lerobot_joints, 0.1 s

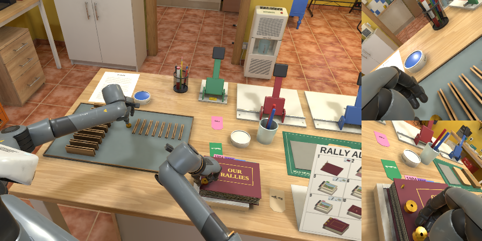R joints 45 42 -49 117 26 -105 86, 570 -121 93, -1 0 -100, 90 -43 -1, 25, tips 16 25 123, 25 67 125, 6 67 125, -13 41 58. L joints 50 54 -48 83 39 -72 62, 717 329 69, 0 2 -100, -91 -41 -1, 37, tips 17 -20 124, 26 -73 125, 6 -73 125, -13 -40 67. Torso joints 555. Base. Camera 12 -329 870, 66 37 -65, 50 -86 3
{"right_j1.pos": 44.8, "right_j2.pos": 42.4, "right_j3.pos": -49.3, "right_j4.pos": 117.0, "right_j5.pos": 26.3, "right_j6.pos": -104.6, "right_j7.pos": 86.2, "right_grip.pos": 26, "right_thumb_x.pos": 15.9, "right_thumb_y.pos": 25.3, "right_thumb_z.pos": 123.1, "right_index_x.pos": 25.3, "right_index_y.pos": 67.1, "right_index_z.pos": 124.8, "right_middle_x.pos": 5.6, "right_middle_y.pos": 67.3, "right_middle_z.pos": 124.5, "right_ring_x.pos": -13.3, "right_ring_y.pos": 40.8, "right_ring_z.pos": 58.1, "left_j1.pos": 50.2, "left_j2.pos": 54.4, "left_j3.pos": -48.0, "left_j4.pos": 83.0, "left_j5.pos": 38.7, "left_j6.pos": -71.8, "left_j7.pos": 62.0, "left_grip.pos": 38, "left_thumb_x.pos": 16.9, "left_thumb_y.pos": -20.1, "left_thumb_z.pos": 123.8, "left_index_x.pos": 25.9, "left_index_y.pos": -72.9, "left_index_z.pos": 125.0, "left_middle_x.pos": 5.6, "left_middle_y.pos": -73.3, "left_middle_z.pos": 124.8, "left_ring_x.pos": -13.1, "left_ring_y.pos": -40.1, "left_ring_z.pos": 66.6, "t1.pos": 555.2, "forward.pos": 0.0, "left.pos": 0.0, "turn_left.pos": 0.0}

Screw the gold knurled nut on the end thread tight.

{"right_j1.pos": 44.4, "right_j2.pos": 43.3, "right_j3.pos": -49.1, "right_j4.pos": 117.6, "right_j5.pos": 26.8, "right_j6.pos": -102.8, "right_j7.pos": 84.2, "right_grip.pos": 30, "right_thumb_x.pos": 16.0, "right_thumb_y.pos": 24.9, "right_thumb_z.pos": 123.1, "right_index_x.pos": 25.3, "right_index_y.pos": 69.6, "right_index_z.pos": 124.8, "right_middle_x.pos": 5.6, "right_middle_y.pos": 68.8, "right_middle_z.pos": 124.5, "right_ring_x.pos": -13.3, "right_ring_y.pos": 40.3, "right_ring_z.pos": 60.6, "left_j1.pos": 50.2, "left_j2.pos": 54.4, "left_j3.pos": -48.0, "left_j4.pos": 83.1, "left_j5.pos": 38.7, "left_j6.pos": -71.9, "left_j7.pos": 62.1, "left_grip.pos": 38, "left_thumb_x.pos": 17.0, "left_thumb_y.pos": -19.9, "left_thumb_z.pos": 123.8, "left_index_x.pos": 26.1, "left_index_y.pos": -72.5, "left_index_z.pos": 124.9, "left_middle_x.pos": 5.6, "left_middle_y.pos": -73.8, "left_middle_z.pos": 125.0, "left_ring_x.pos": -13.2, "left_ring_y.pos": -40.1, "left_ring_z.pos": 66.7, "t1.pos": 555.2, "forward.pos": 0.0, "left.pos": 0.0, "turn_left.pos": 0.0}
